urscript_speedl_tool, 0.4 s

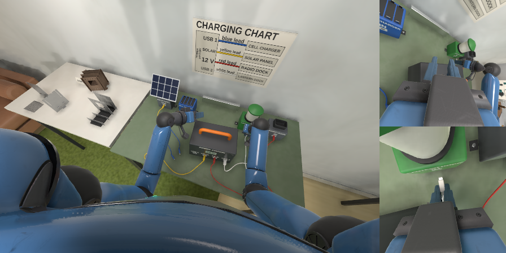R 365 775 436, 12 94 32, 94 0 -34, 11. L 48 597 452, 67 52 53, 74 -56 -38, 28. Base. Camera 829, 0 84 54, 100 0 0

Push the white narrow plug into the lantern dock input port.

speedl(in_tool([0.016, -0.014, 0.034, 0.00, 0.00, 0.00]), a=5) # right
rq_move(255) # right
speedl(in_tool([0.000, 0.000, 0.000, 0.00, 0.00, 0.00]), a=5) # left
rq_move(178) # left
set_base([0.000, 0.000, 0.000])
